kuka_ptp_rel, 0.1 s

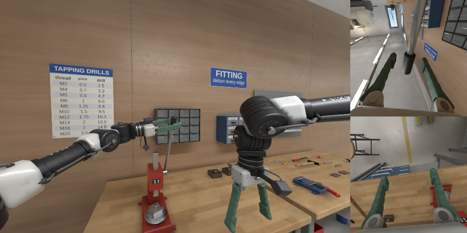R joints -2 138 50 117 -75 37 155, 481 -338 1148, 0 0 -100, 0 100 0, 124. L joints 129 -1 -82 38 -3 40 81, 793 -193 1416, 17 -98 13, 95 20 23, 73. Torso joints 415. Camera 218 -26 1473, 96 -29 -4, -29 -96 0

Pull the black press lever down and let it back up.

L: PTP_REL {A1 -0.01, A2 0.06, A3 0.02, A4 0.06, A5 0.00, A6 -0.03, A7 0.00}
L: GRIP(33.3)
